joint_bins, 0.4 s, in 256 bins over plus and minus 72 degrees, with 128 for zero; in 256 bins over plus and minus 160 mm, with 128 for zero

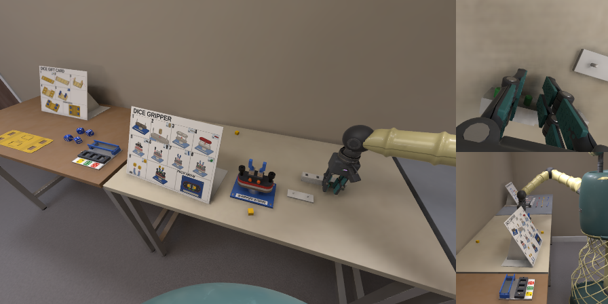R joints 126 63 44 119 -82 -71 -119, 625 -360 40, 0 1 -100, 22 98 1, 28. Torso joints 598. Base. Camera 135 7 605, 76 7 -65, 9 -100 0

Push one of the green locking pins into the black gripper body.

128 128 128 128 128 128 128 14 128 128 128 128
